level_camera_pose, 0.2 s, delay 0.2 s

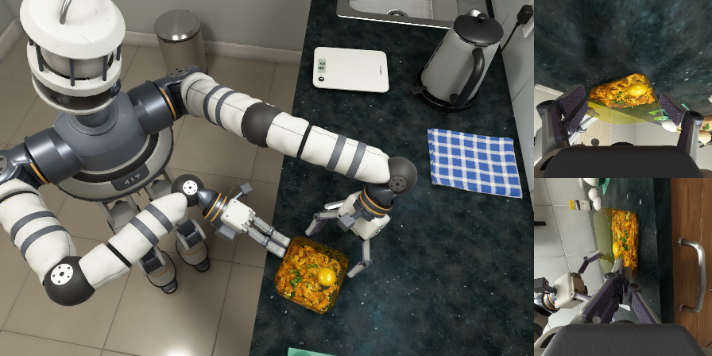R 31 813 313, 83 42 -36, -37 91 21, 0. L 145 812 300, -43 84 -33, 61 0 -79, 110. Camera 1766, 0 86 51, 100 0 0
R508703328583542464463591521000 L536703325457584467561500421110

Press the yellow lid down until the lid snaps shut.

R507703328583542464463591521000 L537703325457584468560501420109
